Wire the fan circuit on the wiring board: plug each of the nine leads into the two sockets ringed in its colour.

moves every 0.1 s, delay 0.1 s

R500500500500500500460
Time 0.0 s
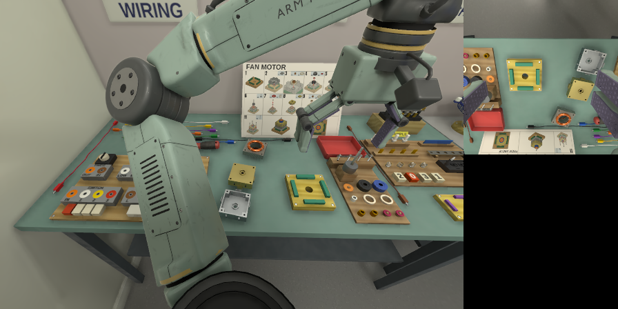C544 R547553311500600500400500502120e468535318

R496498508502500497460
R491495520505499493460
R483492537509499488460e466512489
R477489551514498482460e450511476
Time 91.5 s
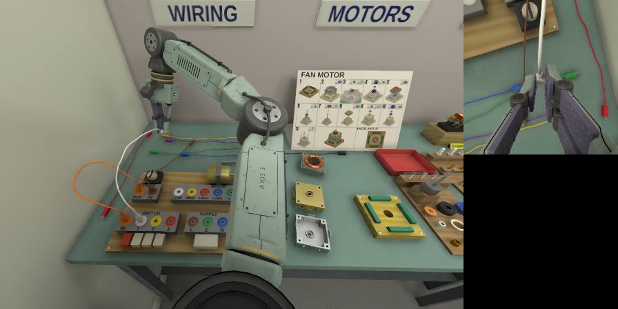C544 R444590376481594471407492535010e517558333

R534504461477518508500
R535507460480521509500
R535507459483523509500
R534507458487525508500e575531454
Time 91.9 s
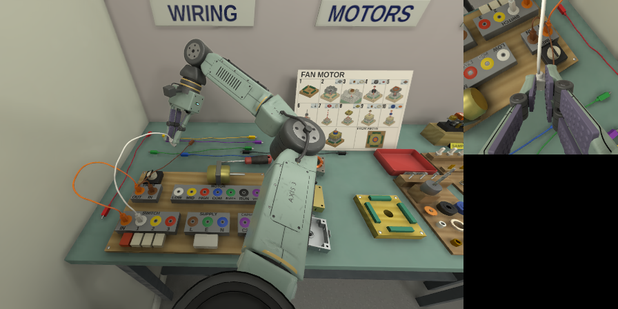C544 R457590361460577450419496559010e540570328

R532509457491527507500e573528443
R526513458494528506500
R518519461496528504500
R500525471497523503500
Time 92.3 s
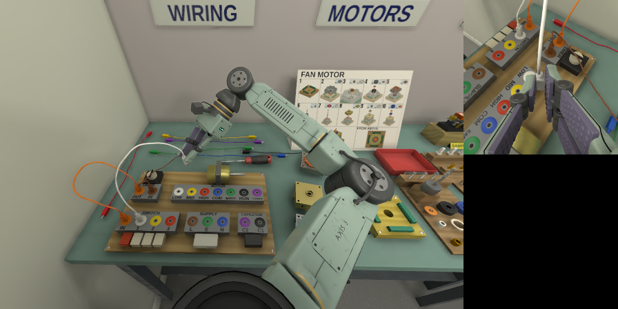C543 R470593344435565461447499585010e570582306

R482529481499516501500
R475525488499508500500
R478515492500503500500e499501502
R487506495
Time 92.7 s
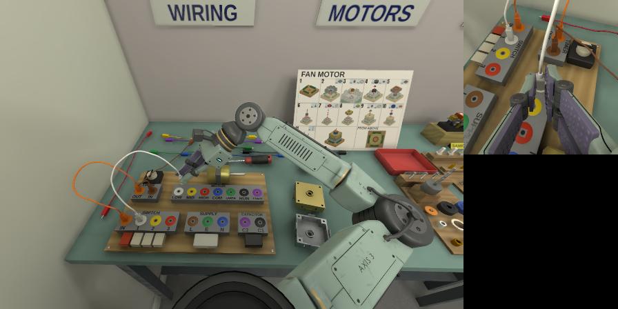C544 R466603334426563476470500595010e578589293

R495502498
hold
hold
hold
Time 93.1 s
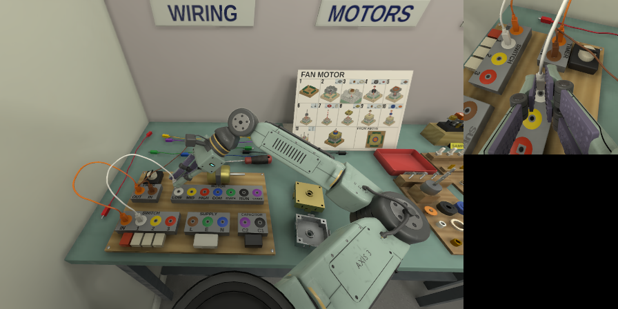C544 R463605333426563477470500595010e578589294

hold
hold
R500506500
R500511500
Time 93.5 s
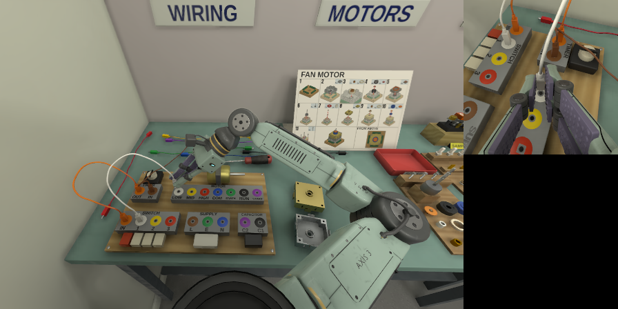C544 R463605333426563477470500595010e578589294

R500511500
R500509500
R500507500
R500505500
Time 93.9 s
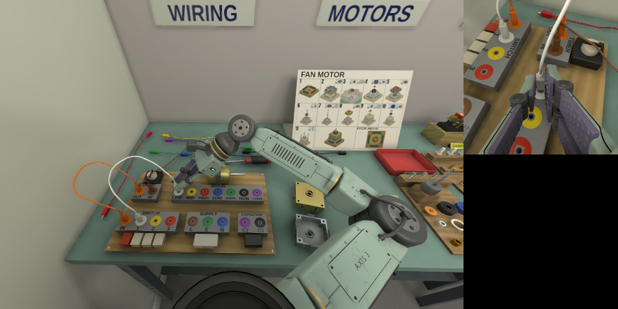C544 R463609333426563477470500595010e578591294

hold
hold
R500504501
R500505501
R500506501501500497500
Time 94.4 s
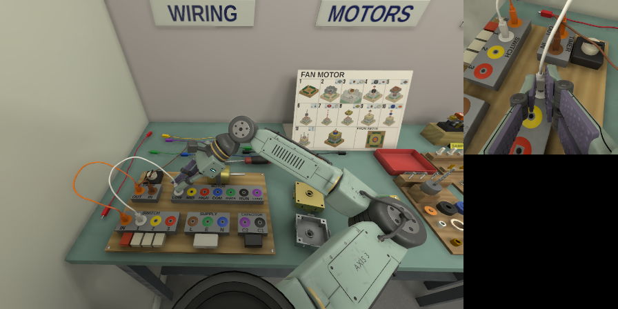C543 R463610333425562477470500595010e578592294

R500506501501500495500
R500505501502500492500
R501505501503500489500
R501506501504500486500
